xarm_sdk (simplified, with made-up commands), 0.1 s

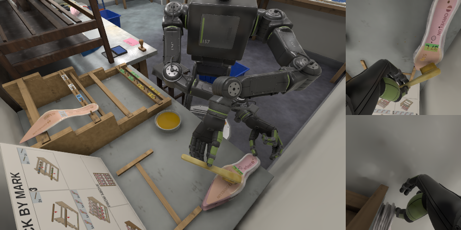R 560 239 847, 96 1 -27, 2 100 10, 40, tips 14 19 124, 23 74 125, 6 75 125, -10 40 66, -21 39 60. L 687 49 932, 98 5 -20, 18 32 93, 4, tips 13 -38 123, 21 -55 127, 4 -59 125, -13 -59 121, -28 -65 110. Base. Camera 925 11 1387, -64 -18 -75, -26 97 -1
right.set_servo_cartesian([559.8, 238.9, 846.9, 160.3, 73.3, 160.1])
right.set_gripper_position(355)
right.move_thumb(14.2, 19.2, 124.4)
right.move_index(23.5, 73.9, 125.3)
right.move_middle(6.4, 74.6, 125.1)
right.move_ring(-9.7, 40.2, 66.4)
right.move_little(-21.4, 39.0, 60.1)
left.set_servo_cartesian([686.5, 49.0, 931.9, 102.4, 17.5, 96.6])
left.set_gripper_position(33)
left.move_thumb(13.1, -38.0, 122.9)
left.move_index(21.2, -55.1, 126.7)
left.move_middle(3.7, -58.5, 125.2)
left.move_ring(-12.8, -58.6, 120.7)
left.move_little(-27.9, -64.7, 109.6)
base.move(0.0, 0.0, 0.0)

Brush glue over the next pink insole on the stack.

right.set_servo_cartesian([560.5, 237.8, 843.1, 159.8, 72.9, 159.5])
right.set_gripper_position(367)
right.move_thumb(24.1, 18.0, 124.9)
right.move_index(23.4, 74.0, 125.9)
right.move_middle(6.5, 73.9, 125.6)
right.move_ring(-9.8, 40.2, 65.6)
right.move_little(-21.2, 39.0, 60.2)
left.set_servo_cartesian([678.7, 62.4, 934.4, 100.1, 21.0, 103.9])
left.set_gripper_position(0)
left.move_thumb(15.0, -49.3, 119.5)
left.move_index(20.4, -45.6, 123.4)
left.move_middle(3.7, -58.4, 125.1)
left.move_ring(-12.5, -57.6, 120.6)
